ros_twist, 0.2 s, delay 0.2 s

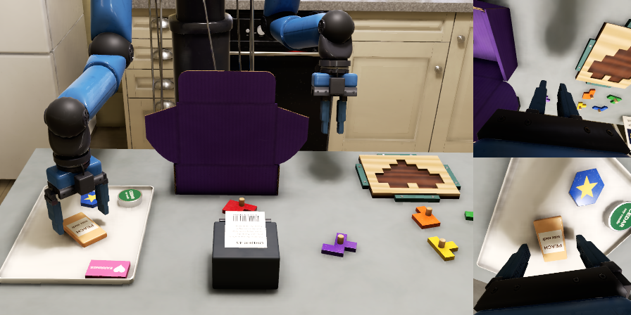R 491 -321 42, 0 0 -100, -55 84 0, 92. L 373 239 141, 34 -6 -94, 17 99 0, 24. Base. Camera 1508 -187 737, -86 16 -49, 17 98 1

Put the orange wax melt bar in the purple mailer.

right_twist: {linear: {x: 0.001, y: 0.000, z: -0.045}, angular: {x: 0.00, y: 0.00, z: 0.00}}
right_gripper: {position: 0.073}
left_twist: {linear: {x: 0.000, y: 0.000, z: 0.000}, angular: {x: 0.00, y: 0.00, z: 0.00}}
left_gripper: {position: 0.024}
cmd_vel: {linear: {x: 0.000, y: 0.000}, angular: {z: 0.00}}
